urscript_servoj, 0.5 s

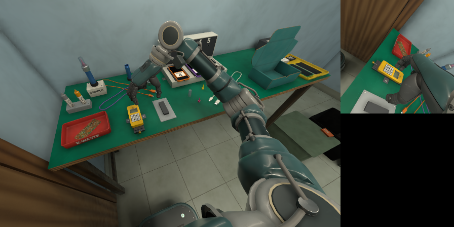R joints 66 38 -41 100 97 -95 -33, 494 -75 121, 0 0 -100, 0 100 0, 71, tips 15 3 124, 24 90 126, 7 90 125, -10 41 66, -21 39 60. Torso joints 536. Camera 126 -31 454, 60 -23 -76, -35 -94 0
servoj([1.1497, 0.6615, -0.7113, 1.7508, 1.6998, -1.6625, -0.5714])
rq_move(65)
set_thumb([0.015, 0.003, 0.124])
set_index([0.024, 0.090, 0.126])
set_middle([0.007, 0.090, 0.125])
set_ring([-0.010, 0.041, 0.066])
set_little([-0.021, 0.039, 0.060])
set_torso([0.536])

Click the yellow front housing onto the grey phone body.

servoj([1.1483, 0.6727, -0.7048, 1.7516, 1.7095, -1.6708, -0.5768])
set_index([0.023, 0.089, 0.126])
